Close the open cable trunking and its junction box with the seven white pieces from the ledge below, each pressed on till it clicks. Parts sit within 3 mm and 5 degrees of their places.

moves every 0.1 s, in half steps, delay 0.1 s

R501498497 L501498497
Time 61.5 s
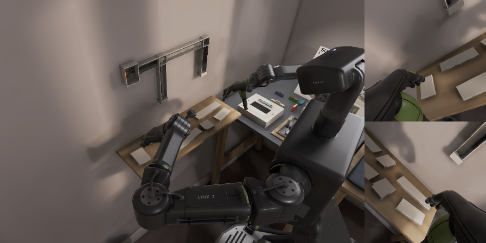C543 R570700497500600500421499561096t515488623i521606624m504606625r487607622l472604602e665658498 L484700422500600500580500440096t515512623i521394624m504394625r487393622l472396602e489651331

B500504498
B500513494
B499526487
B499538481
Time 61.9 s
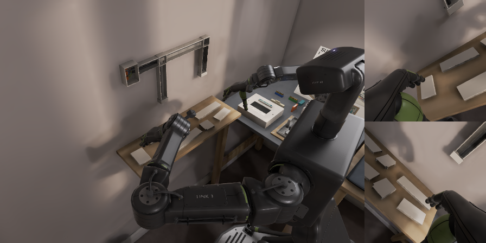C543 R570700496499600500422500562096t515488623i521606624m504606625r487607622l472604602e664658496 L483700421499600500579500439096t515512623i521394624m504394625r487393622l472396602e488651330

B499548477
B499555474
B499559472
B499559471
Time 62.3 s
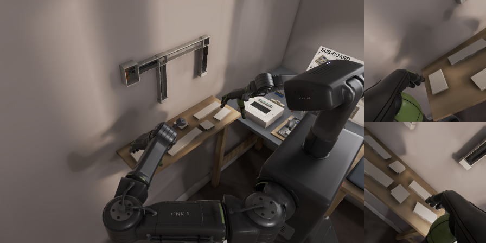C543 R565700480500600501426499567096t515488623i521606624m504606625r487607622l472604602e660658477 L473700412500600500575500433096t515512623i521394624m504394625r487393622l472396602e473651322

B499556473
B499550476
B499541480
B499531485
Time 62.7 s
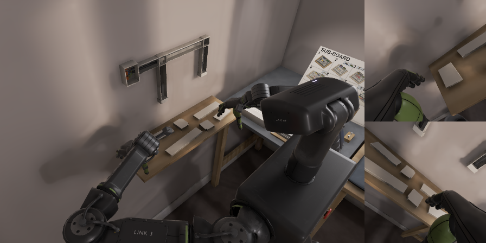C543 R559700464500600501432499573096t515488623i521606624m504606625r487607622l472604602e654658453 L462700403500600500569500428096t515512623i521394624m504394625r487393622l472396602e455651314

B499519491
hold
hold
hold
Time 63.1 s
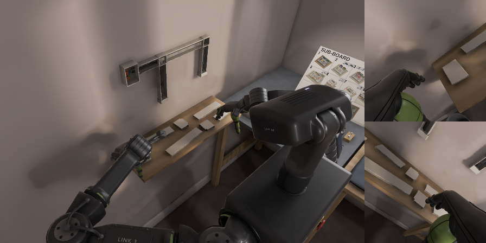C543 R557700460500600501433499575096t515488623i521606624m504606625r487607622l472604602e651658443 L459700401500600500568500426096t515512623i521394624m504394625r487393622l472396602e448651312

hold
hold
hold
hold
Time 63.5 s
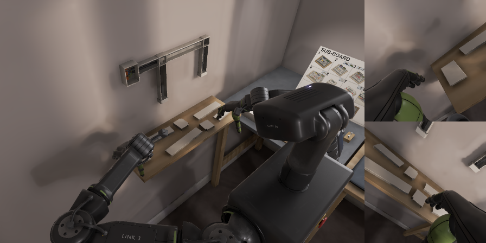C543 R558700460500600500433500575096t515488623i521606624m504606625r487607622l472604602e651658444 L460700402500600500568500426096t515512623i521394624m504394625r487393622l472396602e448651312

hold
hold
hold
R499498494498500501500
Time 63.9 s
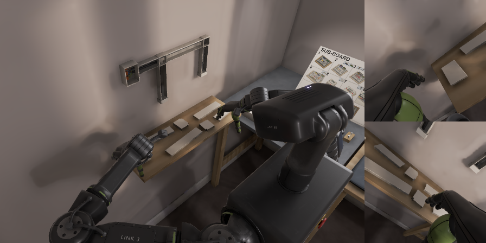C543 R557700460500600500433499574096t515488623i521606624m504606625r487607622l472604602e651658444 L460700402500600500567500426096t515512623i521394624m504394625r487393622l472396602e448651312

R495500489495500503500
R488500481491500508500
R485502476486500511500
R481502469481500514500
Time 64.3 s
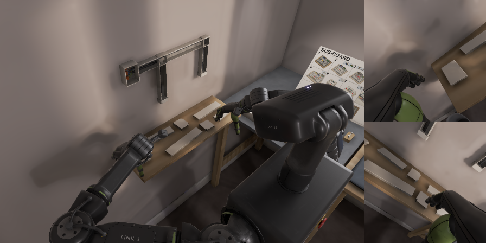C543 R556700458496600495433501574096t515488623i521606624m504606625r487607622l472604602e651658444 L460700402500600500568500426096t515512623i521394624m504394625r487393622l472396602e448651312

R477500460476500518500
R473498453471502521500
R470494448465502524500
R468490445460504527500
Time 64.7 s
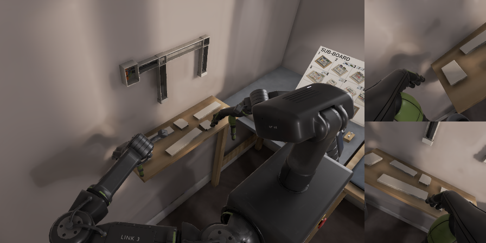C543 R549701449482595476433505574096t515488623i521606624m504606625r487607622l472604602e652659443 L460700402500600500567500426096t515512623i521394624m504394625r487393622l472396602e448651312

R466482441455508530500
R466472441449510532500
R466462441445512532500
R467454447439516534500
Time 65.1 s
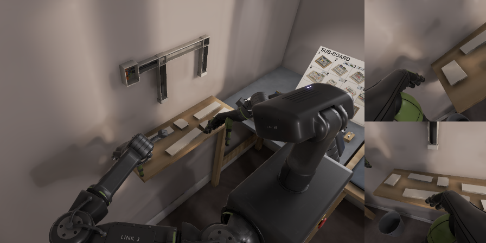C543 R541696435459575448435516574096t515488623i521606624m504606625r487607622l472604602e653659442 L460700402500600500567500426096t515512623i521394624m504394625r487393622l472396602e448651312

R468444456434520534500
R469436470431524536500
R473428484425526538500
R479424504422530537500e508492495
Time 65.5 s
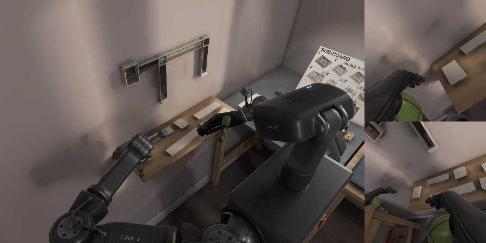C543 R533682427434529430439535571096t515488623i521606624m504606625r487607622l472604602e655660441 L460700402500600500568500426096t515512623i521394624m504394625r487393622l472396602e448651312

R485424526418534535500
R493428545416538536500
R504440566415542537500
R515452585412546536500
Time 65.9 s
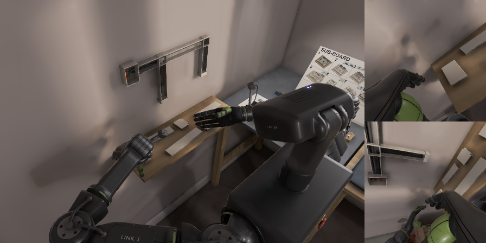C543 R530664435419469451443559557096t515488623i521606624m504606625r487607622l472604602e657658439 L460700402500600500568500426096t515512623i521394624m504394625r487393622l472396602e448651312

R528468601412550536500
R538486610410554537500
R547508612407554539500
R551530605401556541500
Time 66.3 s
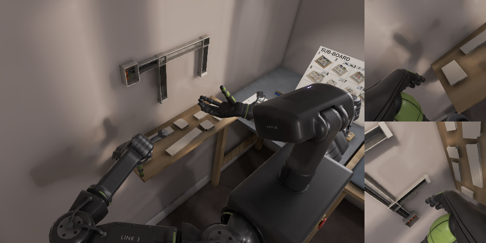C543 R537657460428433516440573534096t515488623i521606624m504606625r487607622l472604602e659659438 L460700402500600500567500426096t515512623i521394624m504394625r487393622l472396602e448651312

R550554591397554543500
R546576570399552542500
R541586547399550542500
R535586525399550546500
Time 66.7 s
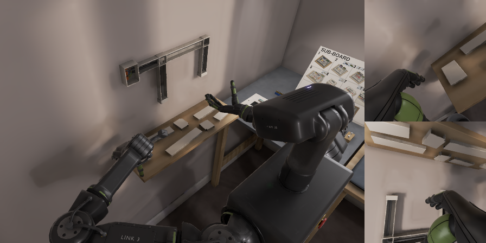C543 R550672481469455583425565507096t515488623i521606624m504606625r487607622l472604602e656664439 L460700402500600500568500426096t515512623i521394624m504394625r487393622l472396602e448651312

R527576509402548552500
R518564496410546556500
R508548486419544555500
R501536478427544553500e471520511
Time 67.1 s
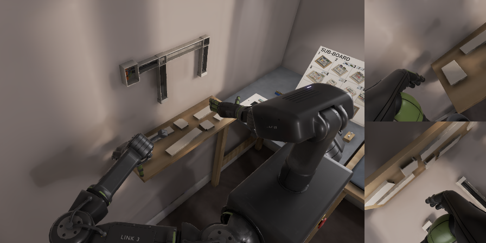C543 R556690484508517598405531502096t515488623i521606624m504606625r487607622l472604602e650671442 L460700402500600500567500426096t515512623i521394624m504394625r487393622l472396602e448651312

R495528473433542551500
R492522468435540547500
R492518465439540543500
R491512463444538539500
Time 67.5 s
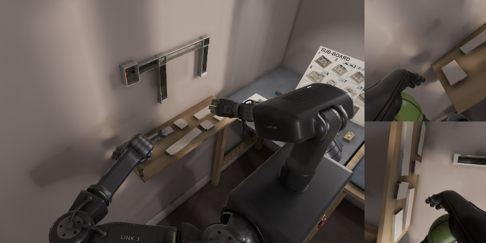C543 R556698477519566572403500525096t515488623i521606624m504606625r487607622l472604602e645675443 L460700402500600500567500426096t515512623i521394624m504394625r487393622l472396602e448651312

R490508461448536535500
R490506461453534530500
R491502463457530525500e483510503
R490500466461528520500e486506504
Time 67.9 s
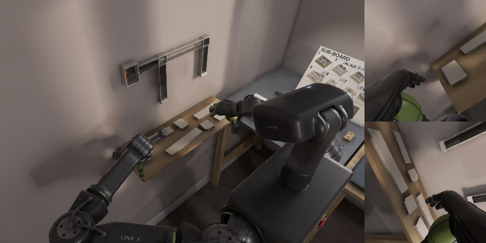C543 R553702468513592538415491552096t515488623i521606624m504606625r487607622l472604602e641680444 L460700402500600500567500426096t515512623i521394624m504394625r487393622l472396602e448651312

R493496469464526518500
R495496473469522515500
R497496476474518511500
R496494479479514508500
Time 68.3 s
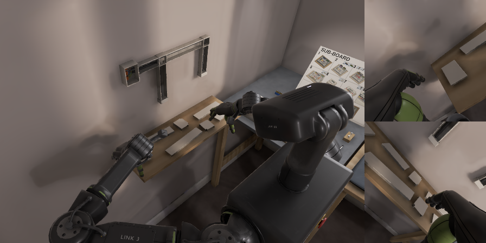C543 R551702460505599512427496568096t515488623i521606624m504606625r487607622l472604602e639681444 L460700402500600500568500426096t515512623i521394624m504394625r487393622l472396602e448651312

R497494483484512508500
R497496488489508505500
R499498491494504501500
R500496496498502501500
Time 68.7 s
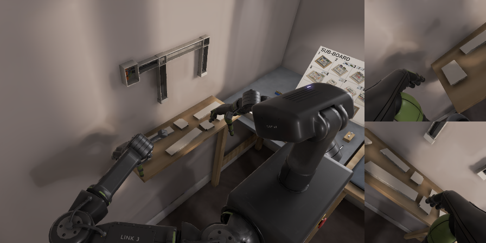C543 R550702457500600500432500574096t515488623i521606624m504606625r487607622l472604602e637683444 L460700402500600500568500426096t515512623i521394624m504394625r487393622l472396602e448651312

hold
R502498499
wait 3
R501498497
R502496496
hold
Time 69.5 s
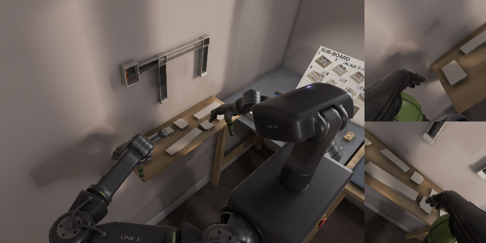C543 R550702457500600500433500574096t515488623i521606624m504606625r487607622l472604602e637683444 L460700402500600500568500426096t515512623i521394624m504394625r487393622l472396602e448651312

R501496497
hold
hold
R486500497t500509501i500491501m500491500r500491500l500493504 L501498490
